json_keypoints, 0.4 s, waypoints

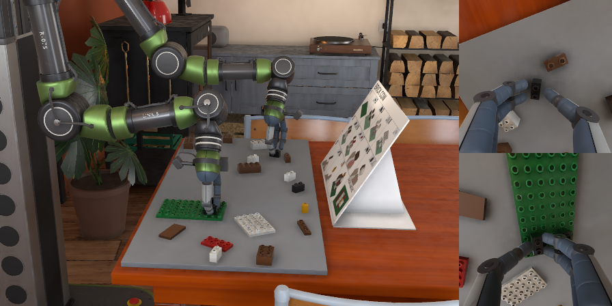R 456 -246 39, 2 16 -99, 4 99 16, 13, tips 0 -12 143, 12 18 147, -12 18 147. L 606 203 43, 4 11 -99, -36 -93 -11, 25, tips 0 22 145, 12 -21 146, -12 -21 146. Base. Camera 605 -1505 610, -8 94 -33, 100 8 0
{"right": {"points": [453.9, -265.4, 157.5, 455.2, -262.6, 36.4, 456.5, -230.0, 41.7], "thumb": [0.0, -12.1, 143.2], "index": [11.5, 18.0, 146.7], "middle": [-11.5, 18.1, 146.8]}, "left": {"points": [601.4, 190.0, 161.7, 598.0, 182.0, 39.9, 614.1, 224.0, 45.1], "thumb": [0.0, 21.7, 145.2], "index": [11.5, -20.6, 146.2], "middle": [-11.5, -20.8, 146.2]}, "base": [0.0, 0.0, 0.000]}

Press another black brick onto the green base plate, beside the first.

{"right": {"points": [454.9, -265.0, 156.4, 454.8, -266.2, 34.7, 456.4, -225.7, 41.2], "thumb": [0.0, -18.7, 144.2], "index": [11.5, 19.2, 145.7], "middle": [-11.5, 20.1, 146.7]}, "left": {"points": [601.4, 189.9, 155.2, 598.1, 181.6, 33.4, 613.9, 223.5, 38.5], "thumb": [0.0, 21.9, 145.3], "index": [11.5, -19.9, 146.1], "middle": [-11.5, -20.0, 146.1]}, "base": [0.4, 0.4, 0.000]}
